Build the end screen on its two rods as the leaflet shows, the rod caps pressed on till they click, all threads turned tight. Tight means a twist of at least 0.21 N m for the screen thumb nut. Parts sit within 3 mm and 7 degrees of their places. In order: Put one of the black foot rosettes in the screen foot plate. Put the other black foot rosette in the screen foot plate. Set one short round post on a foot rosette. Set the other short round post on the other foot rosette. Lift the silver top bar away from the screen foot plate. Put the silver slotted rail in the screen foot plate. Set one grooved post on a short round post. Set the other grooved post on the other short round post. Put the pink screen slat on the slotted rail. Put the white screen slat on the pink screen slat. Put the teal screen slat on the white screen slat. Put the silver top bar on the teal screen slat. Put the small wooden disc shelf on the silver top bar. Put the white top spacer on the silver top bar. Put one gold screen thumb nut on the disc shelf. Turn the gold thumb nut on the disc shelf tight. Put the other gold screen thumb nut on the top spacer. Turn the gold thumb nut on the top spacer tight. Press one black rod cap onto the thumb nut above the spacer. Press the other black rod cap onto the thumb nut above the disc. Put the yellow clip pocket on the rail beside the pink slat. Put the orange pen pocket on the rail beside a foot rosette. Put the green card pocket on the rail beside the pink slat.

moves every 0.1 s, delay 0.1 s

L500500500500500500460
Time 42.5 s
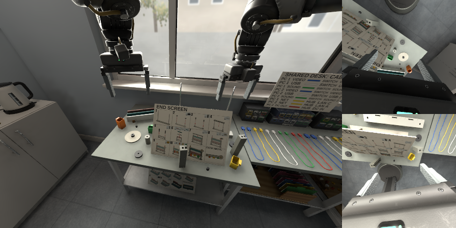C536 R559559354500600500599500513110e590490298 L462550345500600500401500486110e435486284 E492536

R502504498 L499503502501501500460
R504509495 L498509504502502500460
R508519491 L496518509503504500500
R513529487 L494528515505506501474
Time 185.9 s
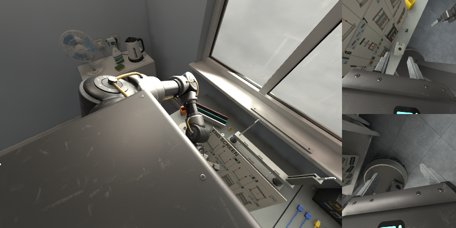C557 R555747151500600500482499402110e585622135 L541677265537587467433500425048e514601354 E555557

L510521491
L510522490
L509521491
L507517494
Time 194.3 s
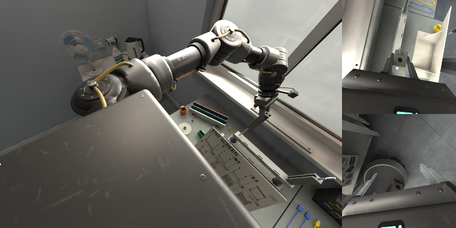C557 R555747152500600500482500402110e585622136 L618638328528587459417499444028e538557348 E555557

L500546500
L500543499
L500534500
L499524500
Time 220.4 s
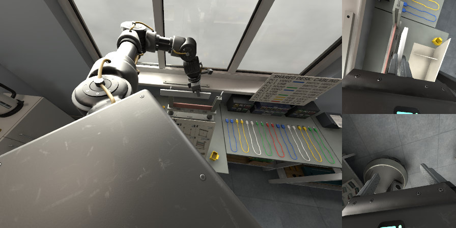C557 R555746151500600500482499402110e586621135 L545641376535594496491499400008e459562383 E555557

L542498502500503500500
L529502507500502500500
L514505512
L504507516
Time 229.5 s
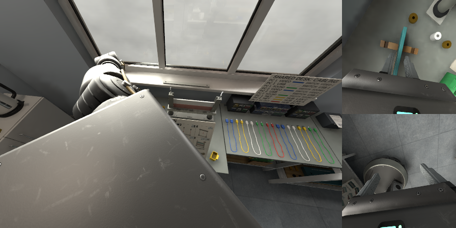C557 R555746151500600500482499402110e585622135 L449709406537593510526500403029e427585371 E555557

L502506501
L501502500
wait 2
L500500500500500500471
hold
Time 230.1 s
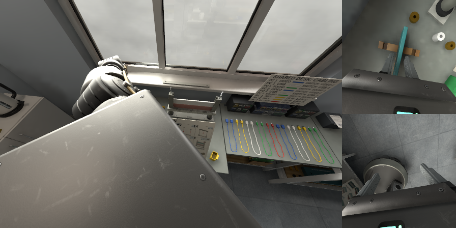C557 R555747151500600500482500402110e585622135 L449711406536593510526500403029e429589370 E555557

hold
hold
hold
hold
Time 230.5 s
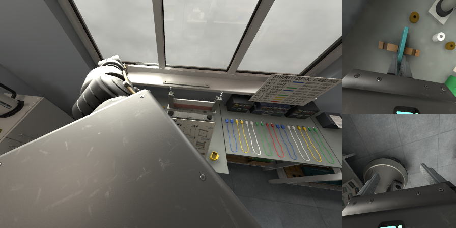C557 R555747151500600500482500402110e585622135 L449711406536593510526500403008e429589370 E555557

L500498500
L500493500
L500486500
L501477500
L504470501500501501500
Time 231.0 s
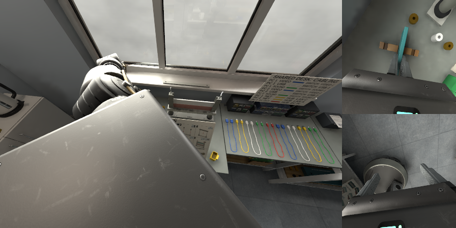C557 R555746151500600500482499402110e585622135 L450709406537593510526500403008e428586371 E555557

L519468504499502501500
L534470508499503500500
L544473513499504500500
L546476515500504501500
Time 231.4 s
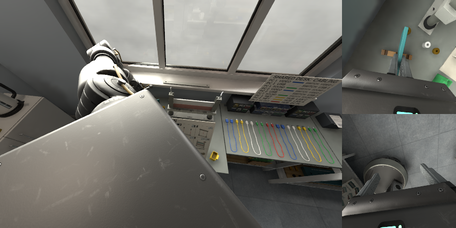C557 R555747152500600500482500402110e586622136 L457696408536593509524500403008e425574373 E555557

L549476516500504501500
L548476515500505500500
L547476512500505500500e522493510
L548475510500505500500
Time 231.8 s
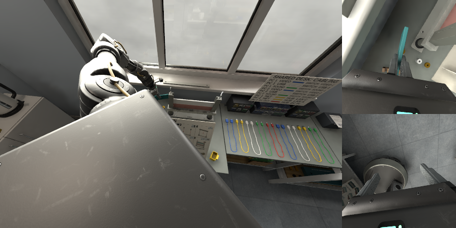C557 R555746151500600500482499402110e585622135 L477686414536593507518500402008e430571376 E555557

L549474508500505501500
L549475504500505501500
L549475500500505501500
L547475497500505501500
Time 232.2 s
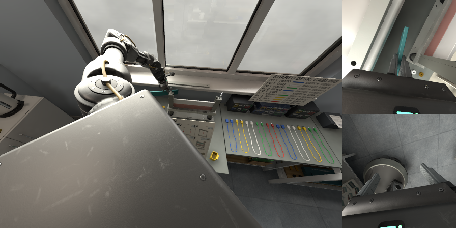C557 R555746151500600500482499402110e585622135 L497675417536593504510500401008e440568380 E555557

L548474494500505500500
L548474491500505500500
L548475487500505501500
L546475485500505501500
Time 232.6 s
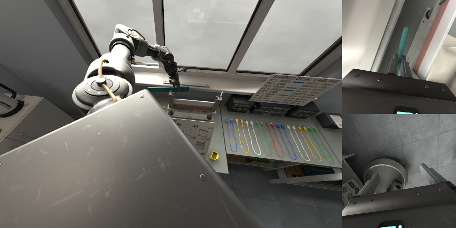C557 R555746151500600500482499402110e586622135 L518665414536593501503500400008e451565382 E555557

L546475483500505500500
L545475481499505500500
L544476479499504501500
L544476478500504501500e534486500
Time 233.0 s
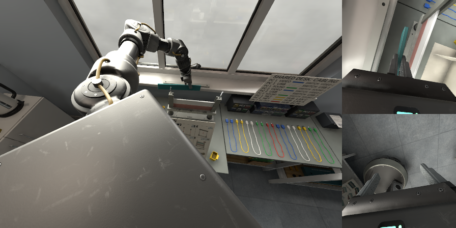C557 R555746151500600500482499402110e585622135 L537654407535594498496500400008e462561384 E555557

L543477476500504500500
L541478475500504500500
L535482475500504500500
L527487477500503500500
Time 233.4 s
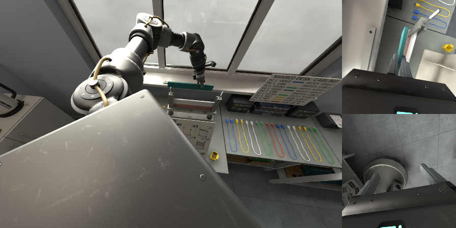C557 R555746151500600500482499402110e585622135 L555645397535594496490500401008e476556383 E555557

L514497479
L503504481
L498508484
L497507486
